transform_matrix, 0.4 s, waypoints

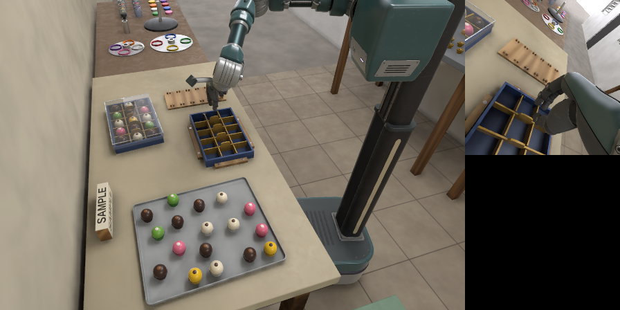R 541 -48 943, 4 -9 -100, 24 -97 9, 12, tips 15 33 124, 23 61 125, 7 60 125, -10 42 58, -22 40 53. Base. Camera 507 874 1559, -3 -73 -68, -100 3 0
matrix: 0.971 0.237 0.036 0.541 0.239 -0.967 -0.088 -0.048 0.014 0.094 -0.995 0.943; gripper: 0.012; thumb: 0.015 0.033 0.124; index: 0.023 0.061 0.125; middle: 0.007 0.060 0.125; ring: -0.010 0.042 0.058; little: -0.022 0.040 0.053
base: 0.000 0.000 0.000

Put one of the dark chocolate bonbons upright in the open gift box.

matrix: 0.971 0.236 0.033 0.541 0.238 -0.967 -0.090 -0.048 0.011 0.096 -0.995 0.961; gripper: 0.013; index: 0.023 0.062 0.125; middle: 0.007 0.061 0.125; ring: -0.010 0.041 0.063; little: -0.022 0.040 0.058
base: 0.001 -0.001 0.000
